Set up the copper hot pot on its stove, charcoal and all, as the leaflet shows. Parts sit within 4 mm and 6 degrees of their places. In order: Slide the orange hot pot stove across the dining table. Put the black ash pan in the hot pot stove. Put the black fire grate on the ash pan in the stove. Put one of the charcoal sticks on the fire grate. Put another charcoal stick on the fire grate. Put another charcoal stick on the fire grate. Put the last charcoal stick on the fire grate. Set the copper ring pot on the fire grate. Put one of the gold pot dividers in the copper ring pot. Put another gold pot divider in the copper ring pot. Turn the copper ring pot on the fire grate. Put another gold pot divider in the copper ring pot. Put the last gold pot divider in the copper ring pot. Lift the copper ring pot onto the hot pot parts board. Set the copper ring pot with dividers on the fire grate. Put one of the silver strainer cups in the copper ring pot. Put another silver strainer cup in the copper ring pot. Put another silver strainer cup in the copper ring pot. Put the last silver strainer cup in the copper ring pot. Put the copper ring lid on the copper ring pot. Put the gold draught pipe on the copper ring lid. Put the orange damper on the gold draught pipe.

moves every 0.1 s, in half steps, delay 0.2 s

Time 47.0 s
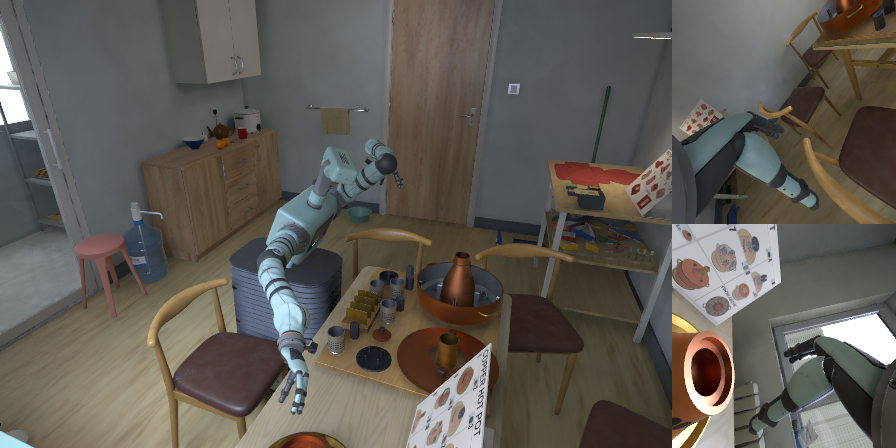C525 R470677409473571435546450426081t513490603i518589604m503590605e445655524 L562668735500600501412500547080t513510603i518411604m503410605e549623678

R501494506
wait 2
R499498504
R498512506t500506501i500494501m500494500
R496530505t500511501i500489501m500488500
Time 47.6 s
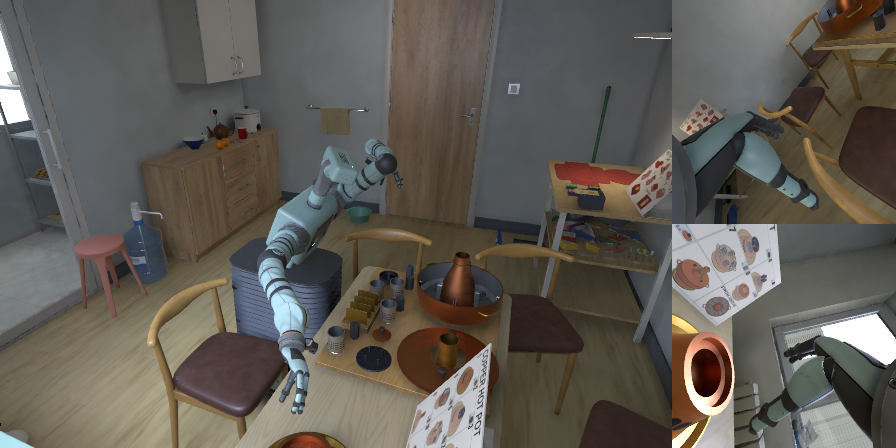C525 R470677410473571435545450426081t513490603i518589604m503590605e445655524 L562668735500600501412500547080t513510603i518411604m503410605e549623678

R496548505t500511501i500488501m500488500
R498560506t500512500i500489500m500488500
R496552505t500512500i500489500m500488500
R499534504t500512500i500489500m500488500
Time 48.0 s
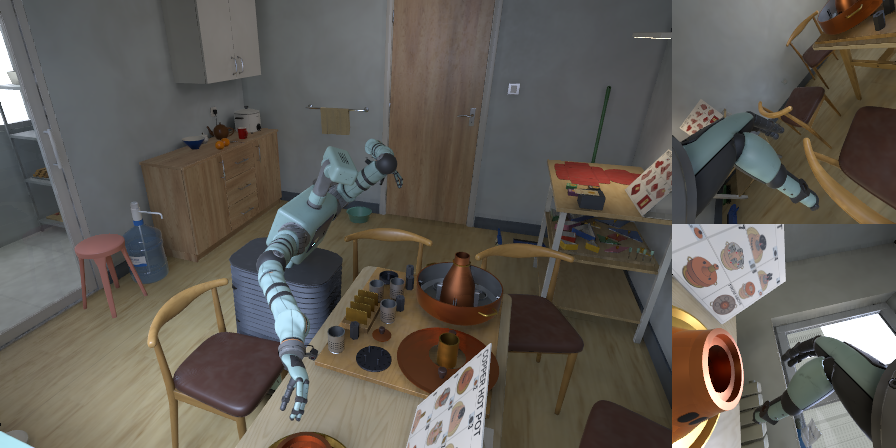C525 R470686410473571435545450426065t513500605i518577606m504578605e444658524 L562668735500600501412500547080t513510603i518411604m503410605e549623678

R499514504t500512500i500489500m500488500
Rt500503500i500498500m500499500
R498496506t501516497i500490498m500495499
Rt500502500i500496500m500496500
